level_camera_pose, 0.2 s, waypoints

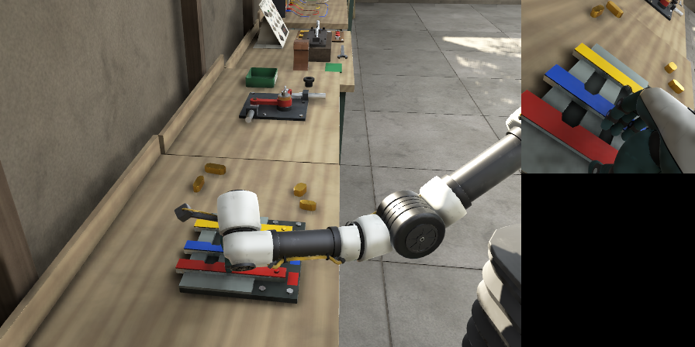R -73 668 792, -10 99 1, 7 0 100, 39, tips 15 19 124, 21 74 126, 4 74 125, -13 74 122, -27 76 109. Base. Camera 723, -1 50 87, 100 1 0
R482667448490599501507500600039t500500500i500500500m500500500r500500500l500500500 B500500500

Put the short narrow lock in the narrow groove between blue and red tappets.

R482665448490599501507500600039r500499500
